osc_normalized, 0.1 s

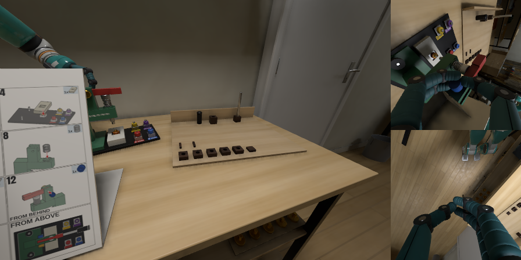R 332 -272 336, 0 1 -100, 0 100 1, 0, tips 0 -7 145, 12 3 146, -12 3 146. L 337 621 185, 32 -68 -66, 38 -54 75, 6, tips 0 15 130, 12 0 128, -12 -15 131. Base. Head 37 26. Camera 181 55 268, 72 54 -44, 60 -80 0

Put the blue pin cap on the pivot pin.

[0.000, 0.000, 0.000, 0.000, 0.000, 0.000, 1.00, 0.000, 0.000, 0.000, 0.000, 0.000, 0.000, 0.000, 0.000, 0.000, 0.000, 0.000, 0.000, 0.000, 0.000, 0.000, 0.92, 0.000, 0.019, 0.006, 0.000, -0.008, 0.001, 0.000, -0.026, 0.006, 0.000, 0.000, 0.000, 0.000, 0.000]
